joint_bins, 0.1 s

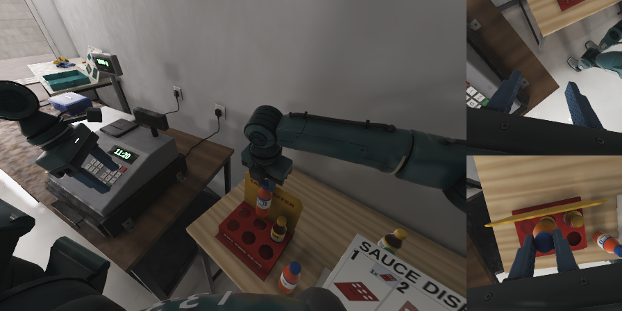R joints 91 -2 -94 84 78 -89 103, 455 80 247, 24 -7 -97, -30 -96 0, 25. L joints 96 115 -86 125 107 -85 -47, 276 429 305, 20 -28 -94, -84 -54 -2, 61. Torso joints 489. Base. Camera 108 33 627, 71 30 -64, 39 -92 0

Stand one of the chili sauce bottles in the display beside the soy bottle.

123 127 124 126 123 132 130 44 128 128 128 128 128 128 128 142 128 128 128 128
